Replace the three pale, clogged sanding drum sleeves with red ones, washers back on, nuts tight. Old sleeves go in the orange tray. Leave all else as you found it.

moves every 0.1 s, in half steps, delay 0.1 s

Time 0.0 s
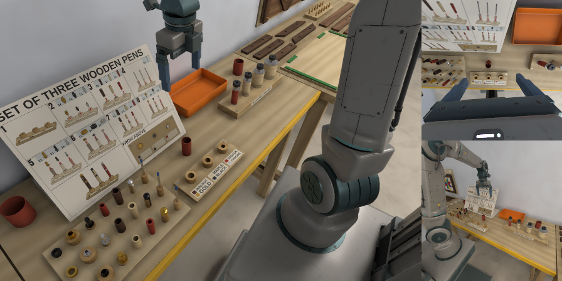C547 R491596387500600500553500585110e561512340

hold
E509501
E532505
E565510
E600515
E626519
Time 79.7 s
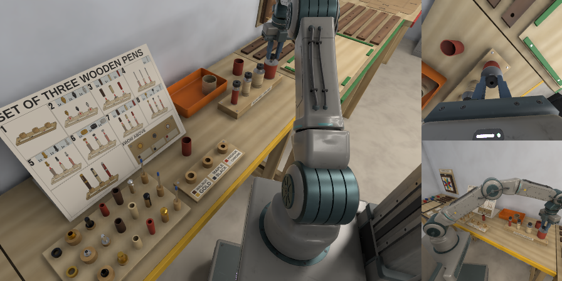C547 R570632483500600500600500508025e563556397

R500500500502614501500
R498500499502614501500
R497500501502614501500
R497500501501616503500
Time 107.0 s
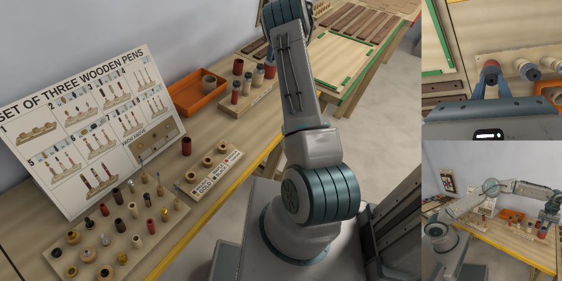C547 R569633483500600500434500425027e550561398

R502500497500502500513
hold
hold
R502498501
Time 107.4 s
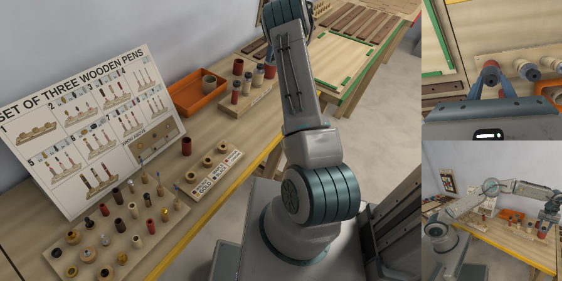C547 R569633483500600500433500425040e550560398

hold
R500494500
R500486500
R500474500
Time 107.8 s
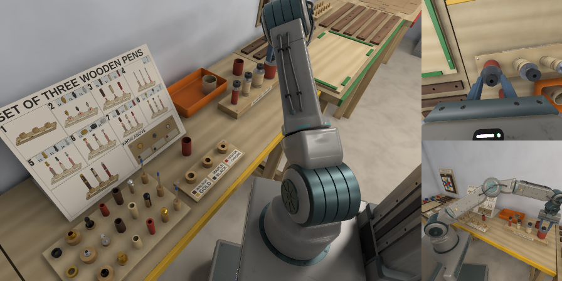C547 R569632483500600500433500425040e551560398

R499468495500506500500
R480470474500542500500
R459476452500580500500
R442484437500600500500e436442448
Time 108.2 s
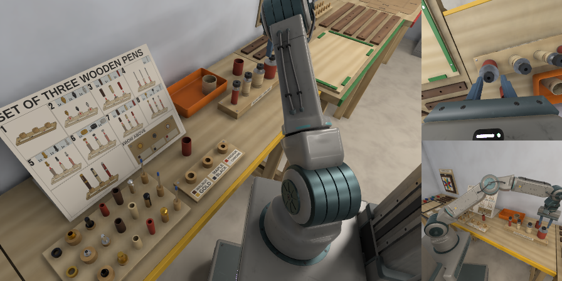C547 R567627480500600500420500440040e549557396

R445494437499600502500
R463500452499582502500
R478502471500560500500
R485502482500548500500
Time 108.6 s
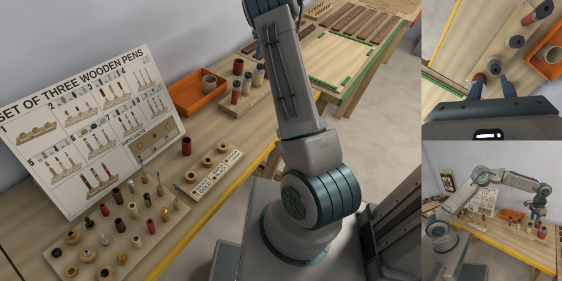C547 R558625469500600500400500499040e537547386

R487502483499544502500e466506491
R489500487500536500500e445524498
R492502493498520499500e458524500
R494500499e481512500
